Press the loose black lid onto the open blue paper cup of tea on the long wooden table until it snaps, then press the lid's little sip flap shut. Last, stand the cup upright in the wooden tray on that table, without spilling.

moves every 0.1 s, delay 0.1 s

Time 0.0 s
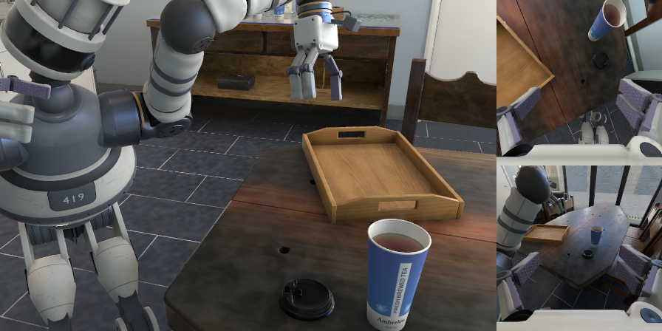C526 R429550397593531520521502402120e315563378 L532568456507592462440473424120e474531440

hold
L499504496499503499500
L498510490498507496500
L496519481497513493500
L494527472496519490500
L493532466495523489500
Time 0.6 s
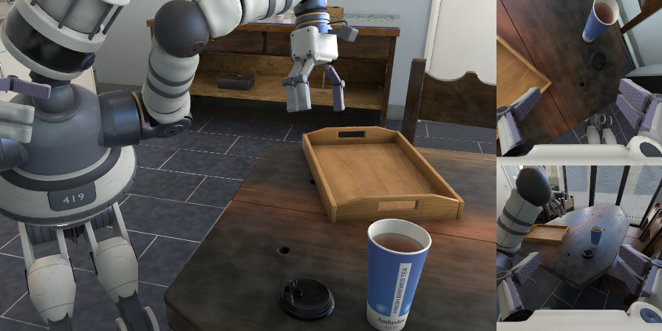C526 R429550397593531520521502402120e315563378 L531573450508591458430476433120e472532438

L492534464494525488500e487513484
L492536462493525487500
L492538460493525487500
L491540458493524488500
L490540457493523489500e493519485
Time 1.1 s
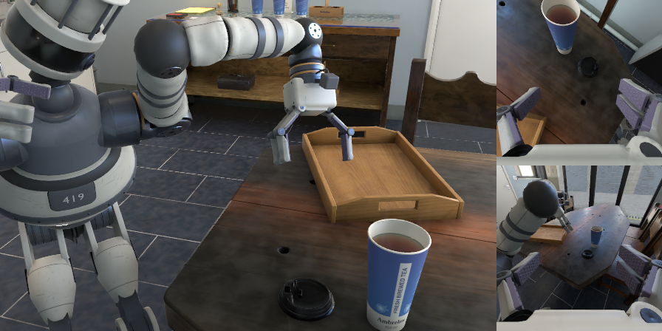C526 R429550397593531520521502402120e315563378 L527591431506584446405489471120e465538431

L490539457493519490500e494523484
L490539456493515492500e494522486
L491538456493510495500e494510493
L491536457493505498500e497501499
L492530463494502500500e499499500
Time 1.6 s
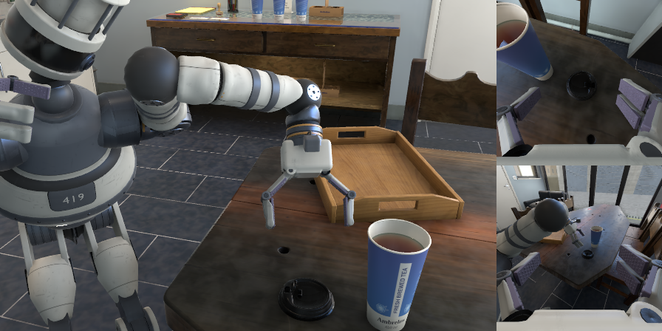C526 R429550397593531520521502402120e315563378 L522611410501577436400500499120e462547424

L493523472495501500500e501499501
L496513482e501497502
L498505492
hold
hold
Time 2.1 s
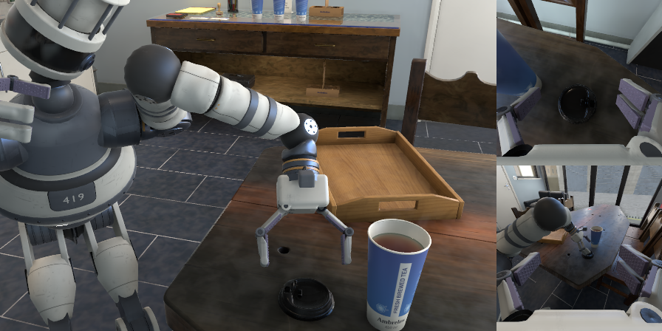C526 R429550397593531520521502402120e315563378 L520619400500573432400500500120e462546424

L501501500
L501509501
L501519501e510504499
L500526502e514503501
L501526502
L500524502
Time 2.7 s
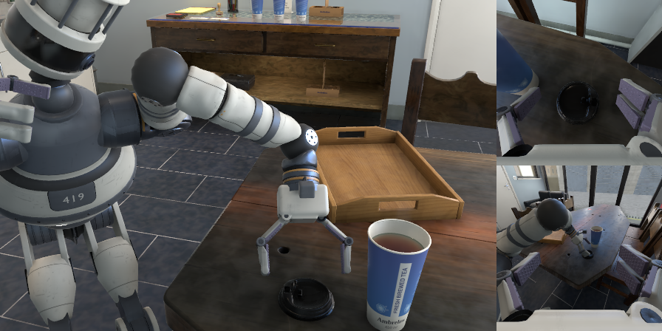C526 R429550397593531520521502402120e315563378 L520626400500573432400500500120e465548424

L500518501e509505499
L500510501e507501501
L500503501e504498502
Le500498501
L500500500500500500464
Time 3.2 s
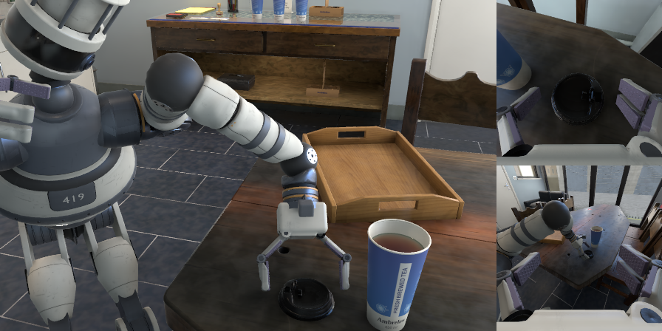C526 R429550397593531520521502402120e315563378 L520633401500573432400500500120e469549424

hold
hold
hold
hold
hold
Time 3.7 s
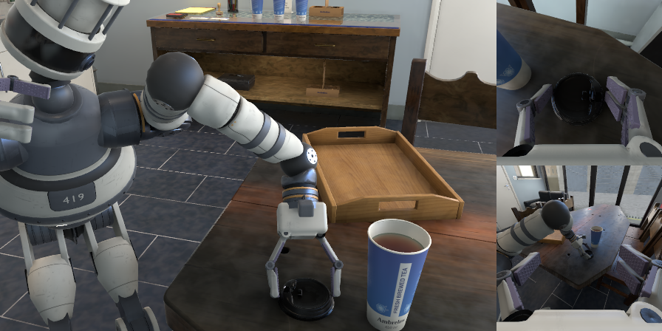C526 R429550397593531520521502402120e315563378 L520633401500573432400500500087e470549424

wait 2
L500490500
L500478500
L500464500e485481508
L500456499e482478510
L501449499e481477512
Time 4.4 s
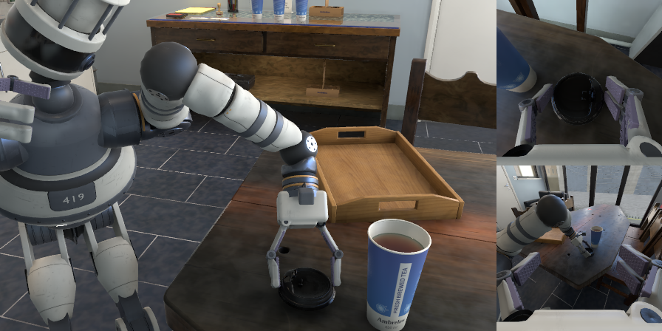C526 R429550397593531520521502402120e315563378 L520623401500573432400500500087e464543427

L502445499500500500500e482476514
L503443500500499500500e484479515
L506443499e488480516
L515447499500497500500e498485514
L527454497499496500500e510490510
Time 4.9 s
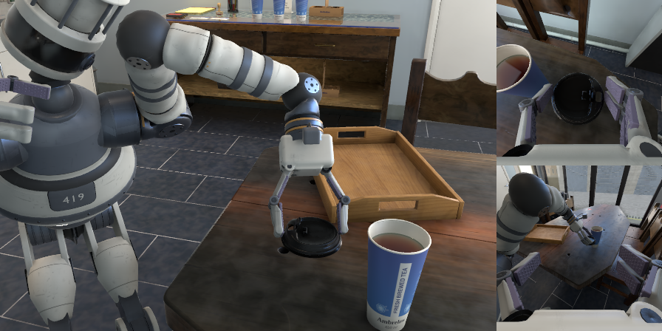C526 R429550397593531520521502402120e315563378 L522599401501573432400500499087e458534433

L540470496499494500500e524502501
L547485496499492500500e532512495
L543496496499492500500e530513496
L532500497499494499500e522508499
L518500498
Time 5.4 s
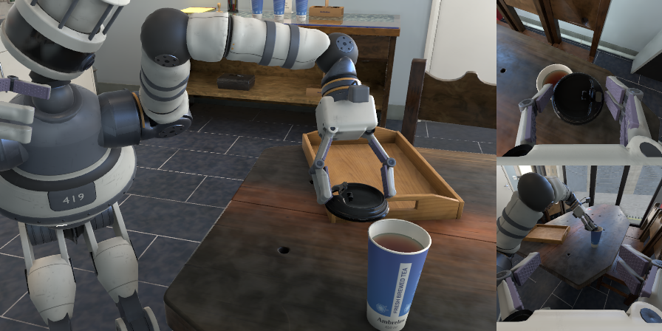C526 R429550397593531520521502402120e315563378 L539585399507574433401499489087e468535434

hold
hold
L500501500
hold
L503502497
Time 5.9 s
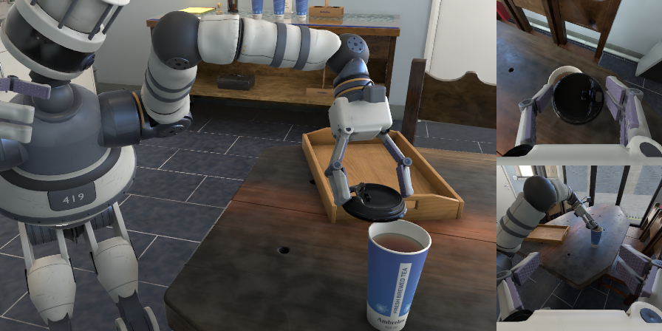C526 R429550397593531520521502402120e315563378 L544585399509573432401500486087e471536434

L508504491
L514506485
L517507481
L516508482
L511510487
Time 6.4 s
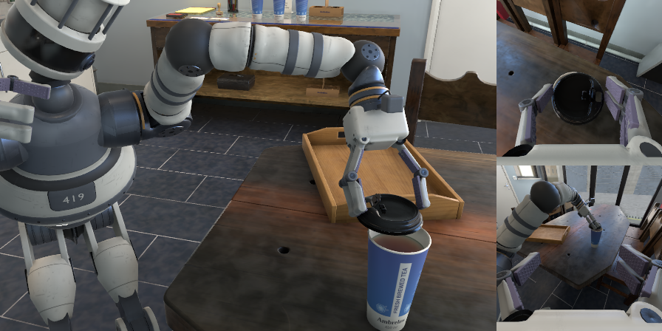C526 R429550397593531520521502402120e315563378 L550588392509574433401500487087e478539434

L507511493
L502511497e501508495
L501510499
L500510500
L500509500
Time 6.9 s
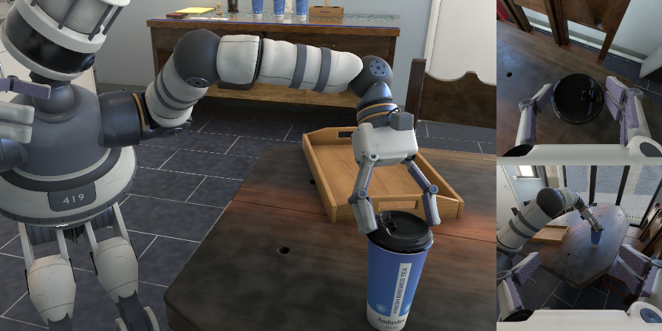C526 R429550397593531520521502402120e315563378 L552593390509573432401500486087e479542432

L500509500
L500511500501500500506
hold
hold
hold
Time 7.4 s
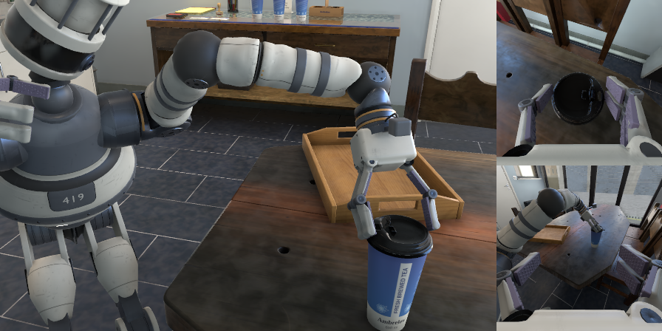C526 R428550397593531520521502402120e315563378 L552595390510572432401501487087e479543432

hold
hold
hold
L500504500
L500502500
L500500500
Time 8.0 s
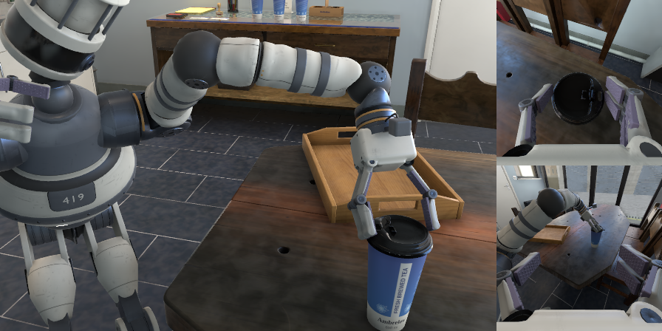C526 R429550397593531520521502402120e315563378 L552595390510573432401501487087e479543432

L500498500
hold
hold
L499499501499499501500
L499500501499500501519
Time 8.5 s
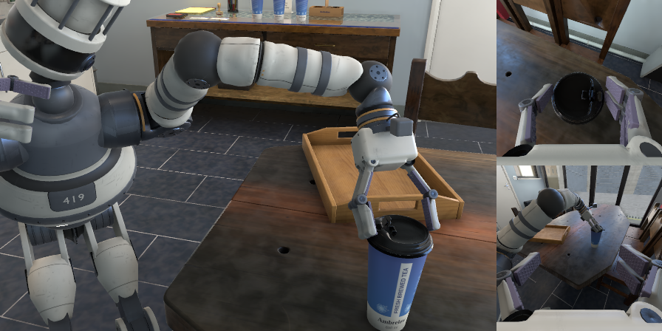C526 R429550397593531520521502402120e315563378 L552594390510573433401501486087e479543432

L499501500
L500501500
hold
hold
hold
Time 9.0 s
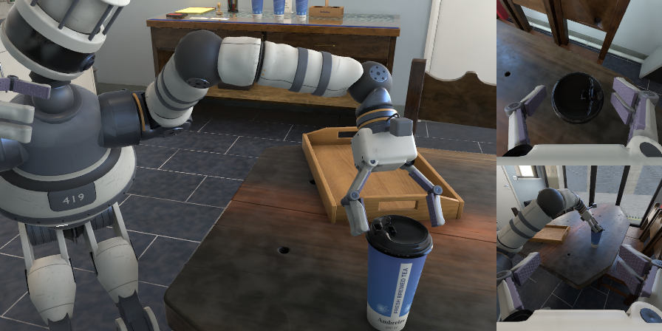C526 R429550397593531520521502402120e315563378 L552595390509573432401500487106e480543432

L500499500
L500494500
L500487500
L500480500
L500477500
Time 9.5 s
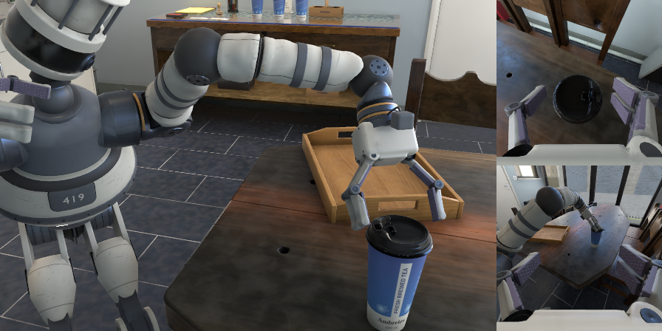C526 R429550397593531520521502402120e315563378 L552591390509573432401500486106e480542433

L500478500e498495503
L500483500
L500490500
L500497500500500500500
hold
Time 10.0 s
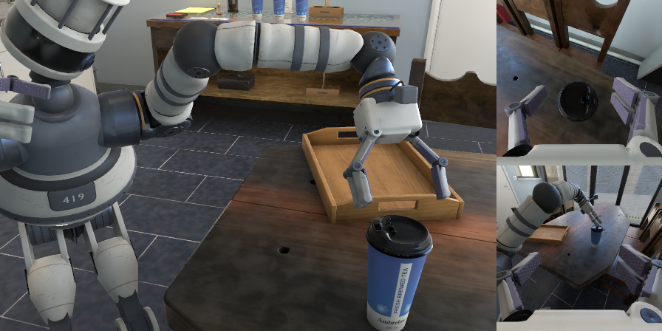C526 R429550397593531520521502402120e315563378 L552583390509573432401500486106e479539435

hold
L504500499500500500460
L509500499500500500460
L512500498500500500460
L511500498
L507500499500500499460
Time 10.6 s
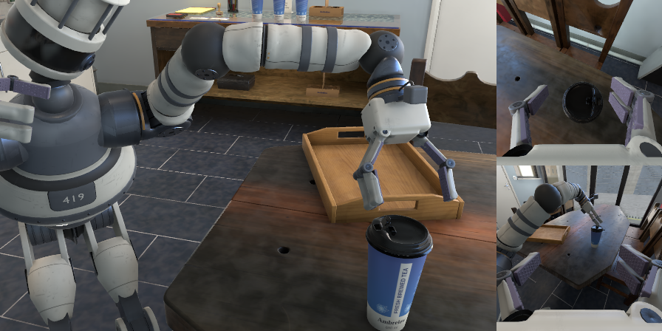C526 R429550397593531520521502402120e315563378 L555583389509573433401500487092e482540436

L503500500500499499460
L501500500499499500460
L500499500499500500460
L500500500500500500460
L500500500500500500460
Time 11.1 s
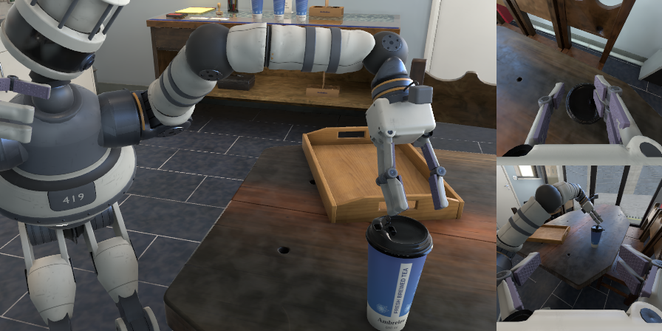C526 R429550397593531520521502402120e315563378 L557583389510573432401500486039e484541436

L500500500500500500472
hold
hold
hold
hold
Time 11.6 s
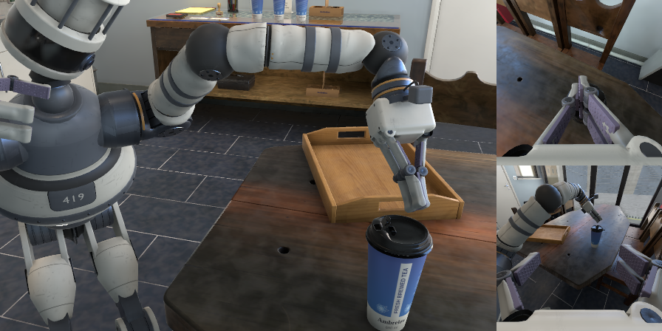C526 R429550397593531520521502402120e315563378 L557583389510573432401500486000e484541436

L500501500
L500507500
L499513500
L496513500
L493509500
L489502500
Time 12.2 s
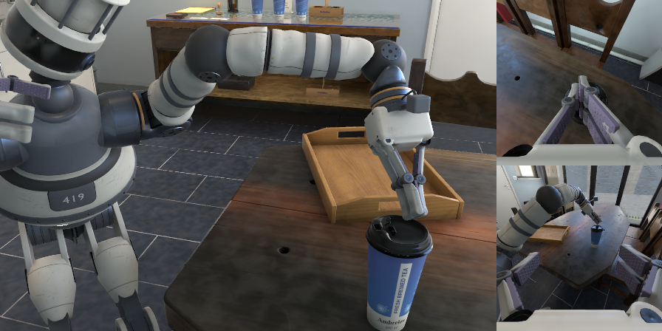C526 R429550397593531520521502402120e315563378 L556587389510573432401500486000e482541435

L487497500
L487495500e487497496
L487496500e487499495
L487499500
L488501500
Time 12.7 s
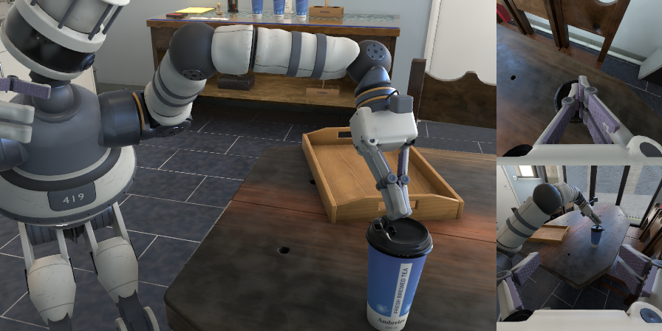C526 R429550397593531520521502402120e315563378 L550586389510573432401500486000e477540433

L490503499
L493505500
L496506500
L498506500
L500505500
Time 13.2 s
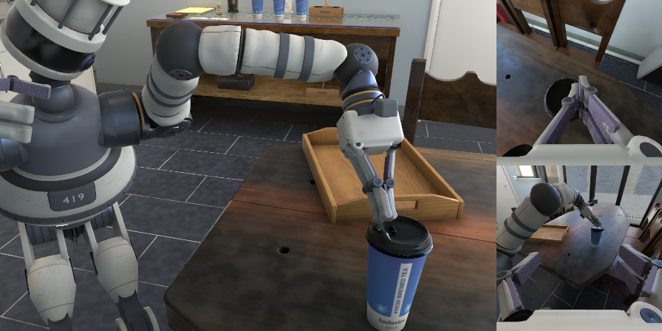C526 R429550397593531520521502402120e315563378 L546588389510573432401500486000e473539432

L500503500
hold
hold
L500496500500500500540
L501490501500500500540
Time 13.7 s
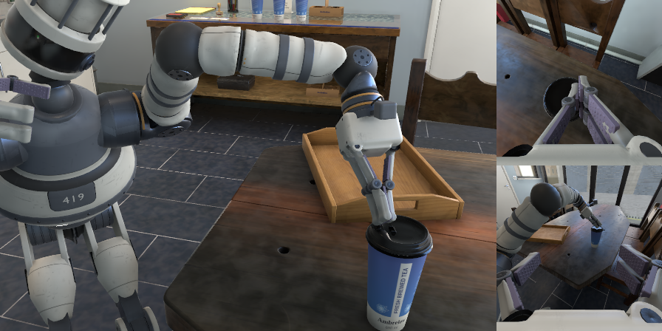C526 R429550397593531520521502402120e315563378 L546588389510573432401500486000e473539432

L507488504497500497540
L514491507494500495540
L517498508493500494540
L515502507494500494540
L509502505496500496540
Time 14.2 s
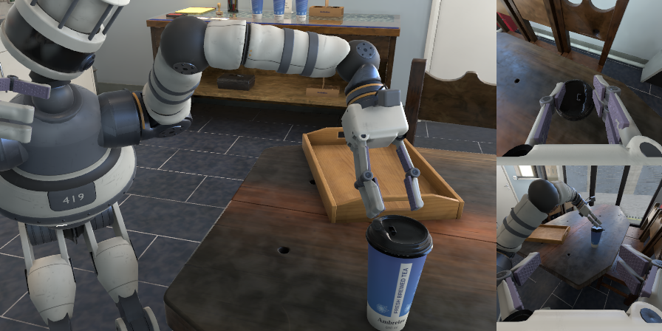C526 R429550397593531520521502402120e315563378 L551585392514567427401506486057e476537435

L504500502498500498540
L501500500499500499532
L500500500500500500500
Le500503497
hold
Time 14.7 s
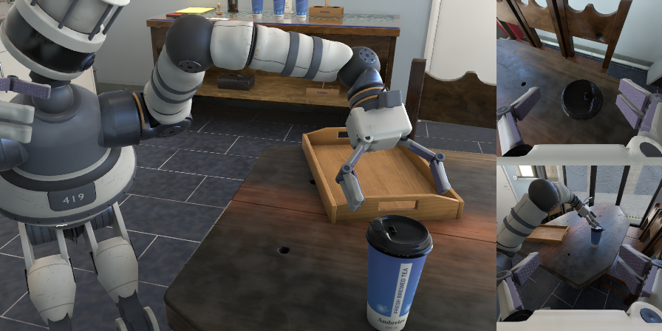C526 R429550397593531520521502402120e315563378 L552585393516564425401508486120e476537435

hold
hold
L500508500
L500517500
L500527500
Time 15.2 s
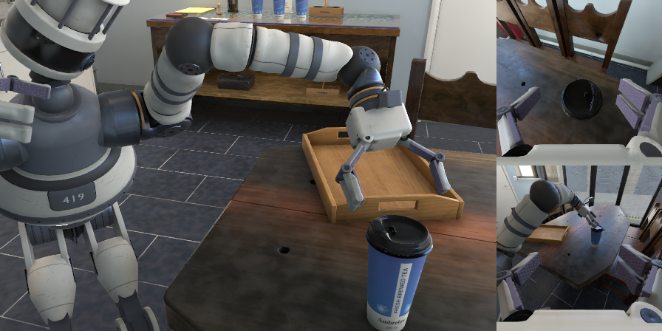C526 R429550397593531520521502402120e315563378 L552586393516565425401508486120e476538434

L500532500
L500535500e506514492
L500536500e506515492
L499536500e507515493
L500534501e507514494
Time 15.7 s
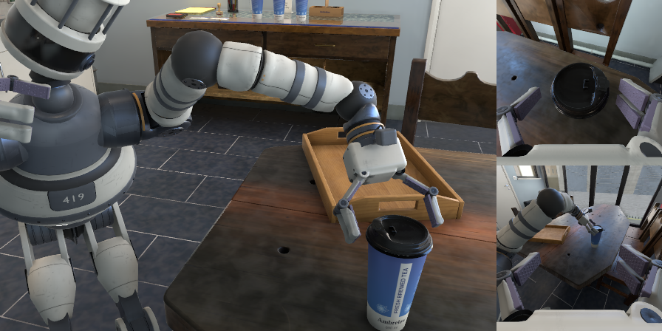C526 R429550397593531520521502402120e315563378 L552603392516564425401508486119e480545431

L500529501e507513495
L500523500e505511496
L499513500
hold
L500500500
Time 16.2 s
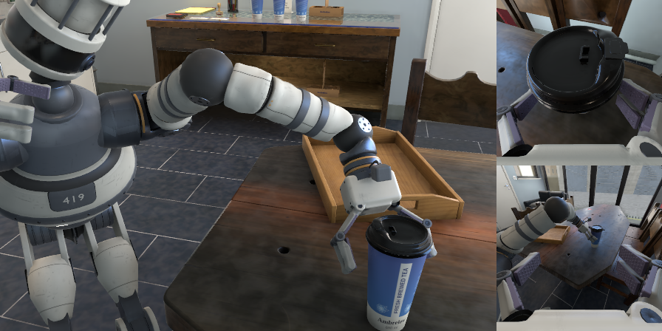C526 R429550397593531520521502402120e315563378 L552614393516565425401508486120e482549429

L500500500500500500460
L500500500500500500460
L500500500500500500460
hold
L500500500500500500460
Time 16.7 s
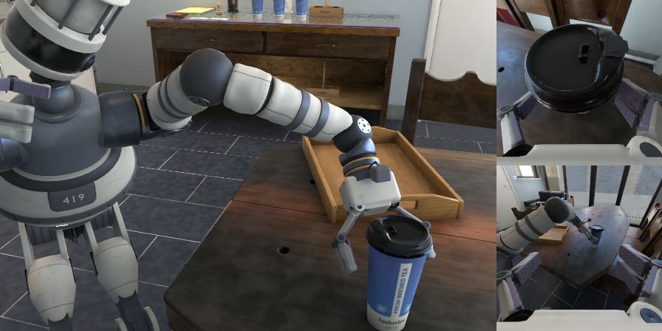C526 R429550397593531520521502402120e315563378 L552614393516565425401508486097e482549429

L500500501500500500475
hold
L500500500
hold
hold
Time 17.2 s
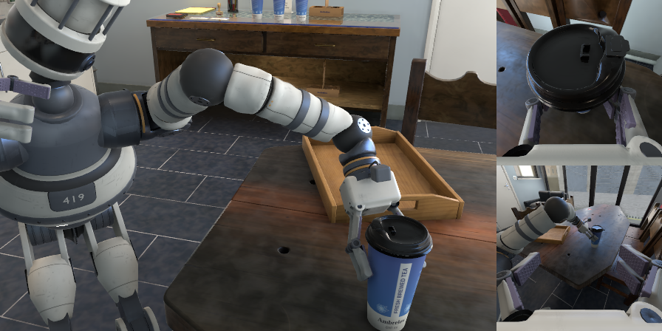C526 R429550397593531520521502402120e315563378 L552614393516564425401508486076e482549429

L500490500500500500496
L501480501
L506469509499496500500
L511467520499491500500e493485506
L518471531500485499500
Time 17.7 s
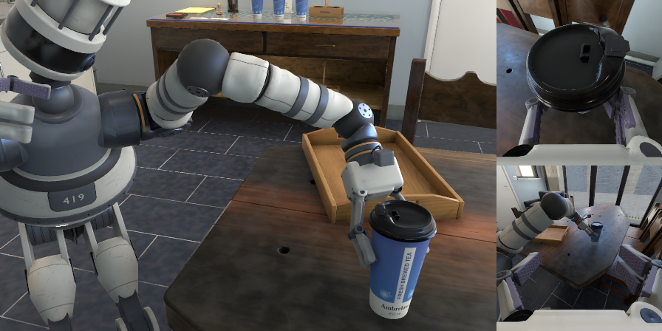C526 R429550397593531520521502402120e315563378 L553607395518565426402508483076e481546431

L523477537500482499500
L525483542499480500500e500491507
L525484545499479500500e501501500
L523485546500479500500e499502498
L520487546500479499500e500499501
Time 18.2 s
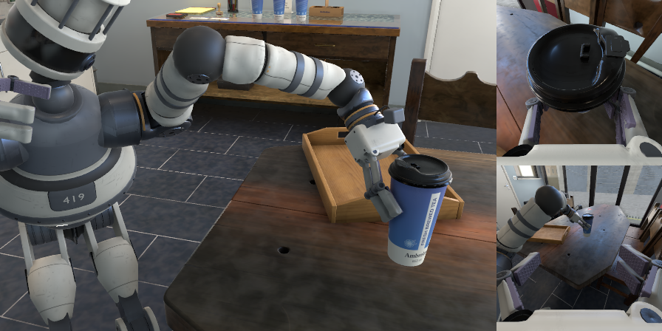C526 R429550397593531520521502402120e315563378 L566596417542565437414507450076e479542433

L517490548500479499500e501502499
L514492550500479499500e501506496
L511494551500479500500e502505497
L509496552500479500500
L506499553500480500500
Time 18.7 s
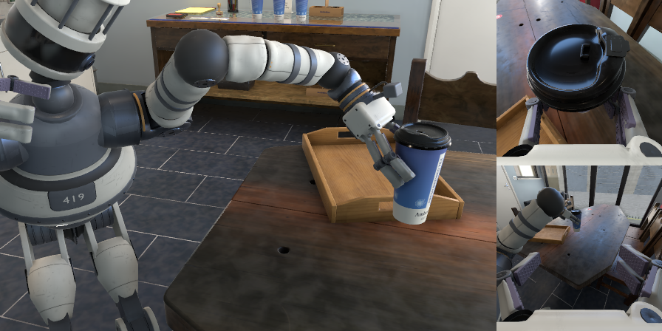C526 R429550397593531520521502402120e315563378 L572593441562565455437507423076e480542433

L504500554500480499500
L502501554500480499500e506501502
L502501554501480500500
L502501554501479500500
L502501554500480500500
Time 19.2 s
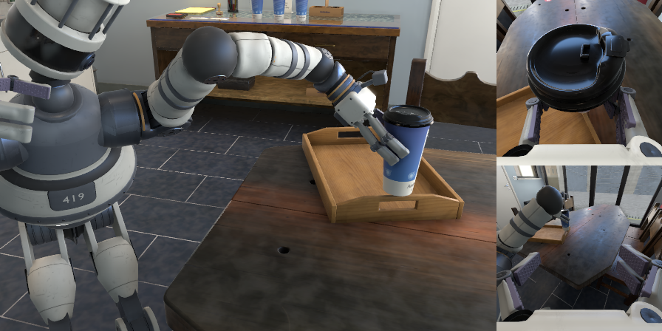C526 R429550397593531520521502402120e315563378 L574594465572565476463508407076e483542434

L501501554500480499500e513503506
L501501552500481499500e514505506
L500501543501483499500
L500500533500487500500
L499499518500493500500
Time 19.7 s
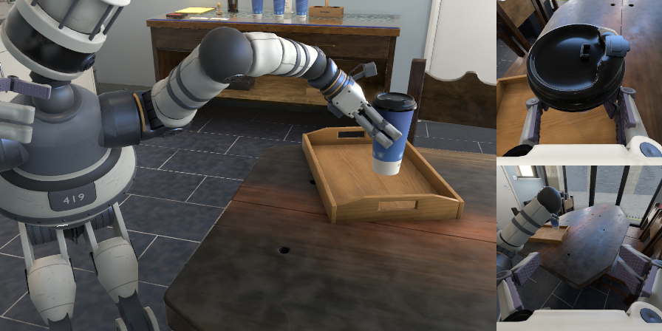C526 R429550397593531520521502402120e315563378 L574595489576565500493508401076e489542438

L500498508
hold
hold
hold
L499508499
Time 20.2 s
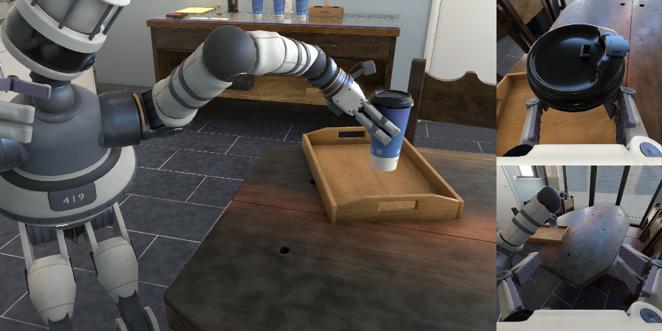C526 R429550397593531520521502402120e315563378 L574595493576565503497507400076e490542439

L499517499
L499526500e510517495
L499530500
L499528500
L499522500
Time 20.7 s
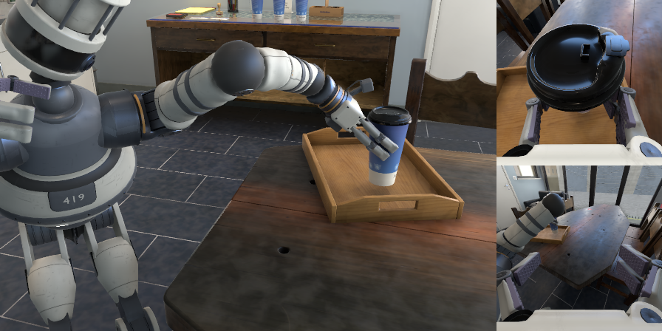C526 R429550397593531520521502402120e315563378 L575608493576565503497508400076e495549437

L499515500
L499510500
hold
L499501500
hold
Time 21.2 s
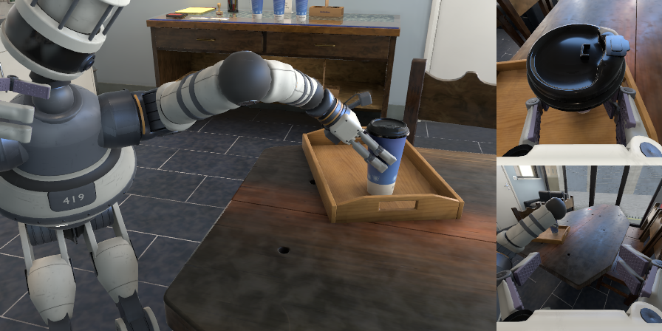C526 R429550397593531520521502402120e315563378 L574612493576564503497508400076e496552437

hold
L500502500500500500529
hold
hold
hold
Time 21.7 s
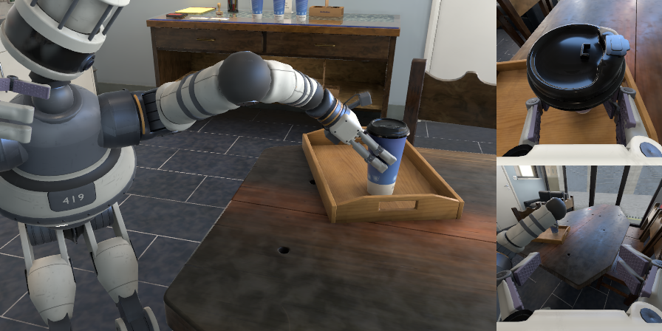C526 R429550397593531520521502402120e315563378 L574612493577564503497508400076e496552437

hold
hold
hold
hold
L496496500500500500515
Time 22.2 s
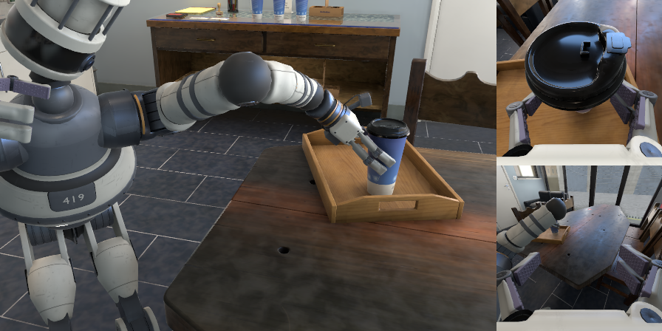C526 R429550397593531520521502402120e315563378 L574613493576564503497508400105e497552437

L488491500
L477483499
L467475498e474482492
L461470498
L459469499e466485489
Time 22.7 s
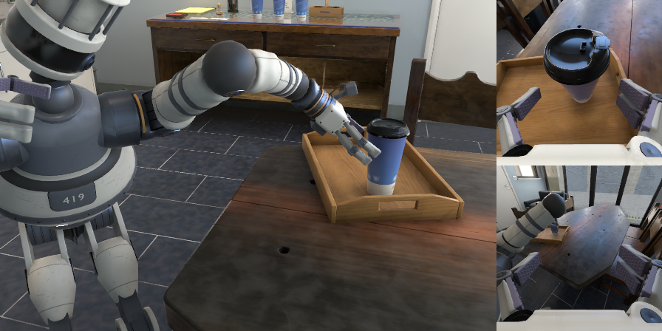C526 R429550397593531520521502402120e315563378 L564605492577564503497508400120e490547435

L463473499e470493488
L471479499e477499489
L482487499e486501493
L491494500e494502496
L498498500
